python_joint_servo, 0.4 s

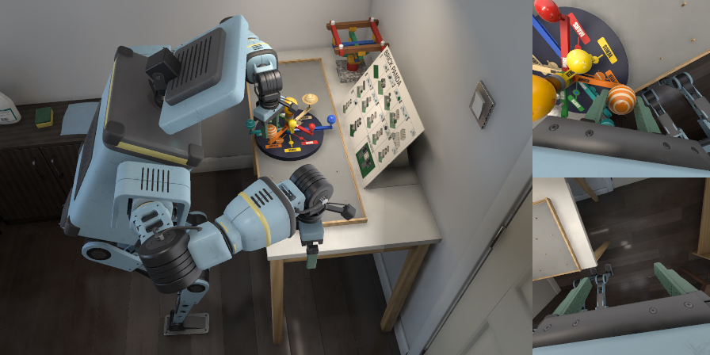R joints 12 124 32 102 123 -91 28, 445 -400 321, 0 0 -100, 0 -100 0, 110. L joints 117 45 -85 124 -90 93 34, 418 172 124, -1 -1 -100, -71 -71 1, 45. Torso joints 356. Base. Camera 309 -994 1299, 5 63 -77, 99 -11 -3
right.servo_j([0.207, 2.157, 0.554, 1.788, 2.143, -1.594, 0.483])
right.gripper.move(0.110)
left.servo_j([2.042, 0.789, -1.479, 2.162, -1.576, 1.630, 0.585])
left.gripper.move(0.045)
torso.move(0.356)
base.move(0.000, 0.000, 0.000)

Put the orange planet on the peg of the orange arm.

left.servo_j([2.029, 0.792, -1.486, 2.163, -1.594, 1.621, 0.583])
left.gripper.move(0.042)
